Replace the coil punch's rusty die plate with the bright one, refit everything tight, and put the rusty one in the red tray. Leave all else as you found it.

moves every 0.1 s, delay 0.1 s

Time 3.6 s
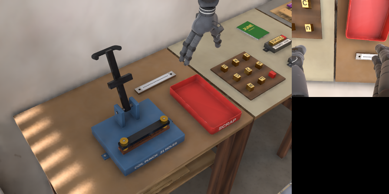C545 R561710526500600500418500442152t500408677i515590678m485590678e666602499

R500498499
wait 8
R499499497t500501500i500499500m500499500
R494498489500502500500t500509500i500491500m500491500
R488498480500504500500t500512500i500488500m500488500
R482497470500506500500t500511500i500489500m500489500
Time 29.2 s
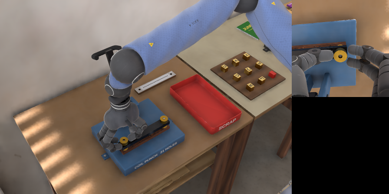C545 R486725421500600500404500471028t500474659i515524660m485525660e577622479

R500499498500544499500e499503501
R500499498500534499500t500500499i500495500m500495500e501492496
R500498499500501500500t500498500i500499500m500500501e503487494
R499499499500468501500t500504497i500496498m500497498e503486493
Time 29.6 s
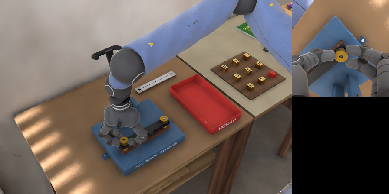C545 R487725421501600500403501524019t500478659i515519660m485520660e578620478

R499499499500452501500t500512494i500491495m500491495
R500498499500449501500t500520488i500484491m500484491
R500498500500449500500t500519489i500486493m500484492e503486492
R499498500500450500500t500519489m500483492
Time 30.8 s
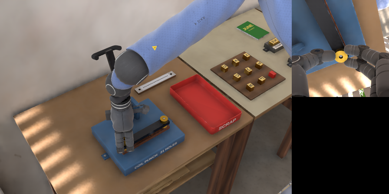C545 R486725422500600500530500405016t500479658i515516659m485519660e582602467

R498498497500450500500t500512494i500491496e500484483
R499498497500449501500
R499498497500448501500m500490495
R499498497500447501500e501482479
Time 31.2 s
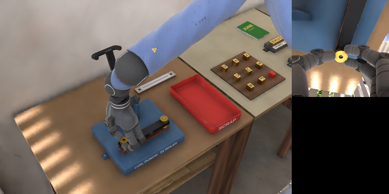C545 R486725422500600499587499450016t500479658i515517659m485519660e582595460

R499498497500447501500
R500498496500448501500t500511494i500492496
R500498497500448501500
R500498497500447502500e501483478
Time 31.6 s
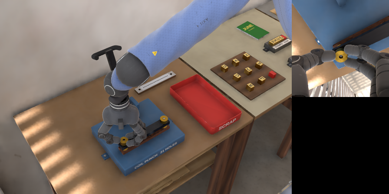C545 R486725422501600500599499516016t500479658i515517660m485519660e583589452

R500498497500447502500t500510495
R501498497500448501500
R501498497500448501500
R501498497499447501500e501487475
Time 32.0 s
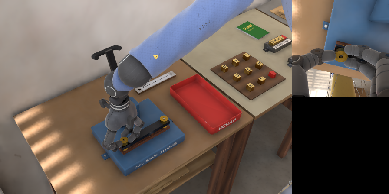C545 R486725421501600500551499586016t500479658i515517660m485519661e583580439

R501498498499447501500
R501498498500446501500i500492496m500491495
R501498498500449500500t500505498i500496498m500495498e499493482
R501498499499454500500t500499500i500501500m500499500e499498495
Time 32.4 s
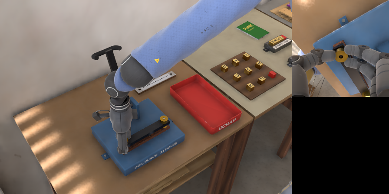C545 R486725421500600501474499597016t500479659i515517660m485519661e583575428

R501498499499458500500t500498500i500501500m500501500e500500500
R500498500499471501500t500497500i500503500m500503500
R500498499500487500500t500496500i500504500m500504500e499502503
Rt500496500i500506500m500505500
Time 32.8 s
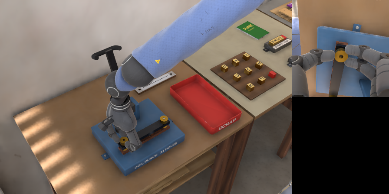C545 R486725421500600500430500572021t500477659i515519660m485521661e584575428

Rm500503499
hold
R500499499500501500500
R500499499500517500500t500501500
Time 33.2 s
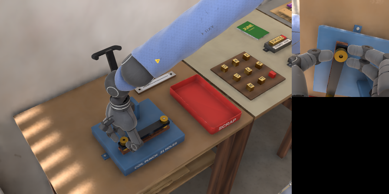C545 R486725421500600500430500571028t500473659i515524660m485524660e584575428

R500500499500538500500
R500500499500551500500
R500499500500554500500e499514526
R500499499501554499500
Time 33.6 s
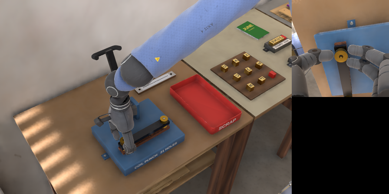C545 R486725421500600500479500598028t500474659i515524660m485525660e584580439

R500499498501553499500
R500499498500552500500
R500500500500552500500
R500500500500552499500e496517521
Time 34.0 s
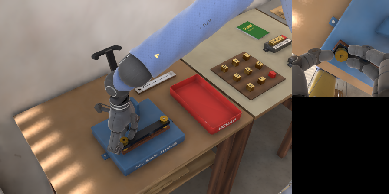C545 R486725421500600500555501584028t500474659i515524660m485525660e584587450

R500499499500552499500
R500499498501552499500
R500500499501552499500
R500500500500552499500e496519518
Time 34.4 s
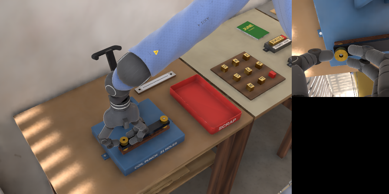C545 R486725421500600500598500521028t500474659i515524660m485525660e582594459

R500499500500552499500
R500499499501552499500
R501500499501552499500e495519515
R501500499501551499500
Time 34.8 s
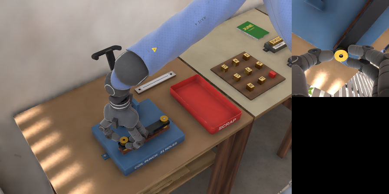C545 R486725421500600500584500446028t500474659i515524660m485525660e581602466

R500499499500550500500
R500499498500550500500e496518513
R500499499500550499500
R500499499501550499500t500504500i500496500m500496500
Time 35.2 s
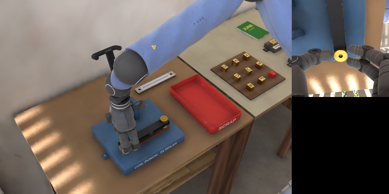C545 R486725422500600500525500403028t500474659i515524660m485525660e580609472

R501500499501550499500t500505500i500495500m500495500e495518510
R501500499500549499500
R500499498500524500500t500499500i500495500m500495500
R500499498500484500500t500501498i500499499m500499499e500495496
